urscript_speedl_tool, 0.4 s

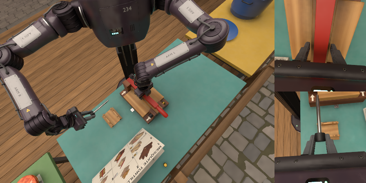R -318 701 170, 44 80 41, 68 0 -73, 25. L -14 764 307, 0 100 0, 73 0 68, 52. Base. Camera 880, -7 91 40, 100 8 0

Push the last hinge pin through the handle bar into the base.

speedl(in_tool([0.000, 0.000, 0.000, 0.00, 0.00, 0.00]), a=5) # right
rq_move(255) # right
speedl(in_tool([0.001, 0.001, -0.039, 0.00, 0.00, 0.00]), a=5) # left
rq_move(135) # left
set_base([0.000, 0.000, 0.000])
